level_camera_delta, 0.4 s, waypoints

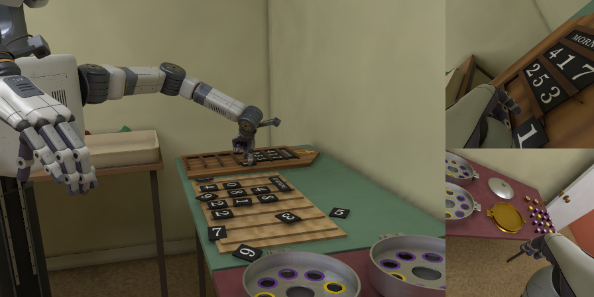R -233 166 542, 0 100 0, 90 0 -43, 96, tips 15 -12 123, 21 106 124, 4 106 125, -13 107 122, -28 104 102. L 73 452 1589, -2 99 12, 19 12 -97, 38, tips 15 -10 124, 15 -83 125, 6 -43 70, -10 -41 62, -22 -40 56. Base. Camera 488, -1 25 97, 100 5 0

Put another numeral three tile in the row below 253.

R500499501 L487500566502500501501t500500500i500499500m500500503r500500503l501501504 B500500500
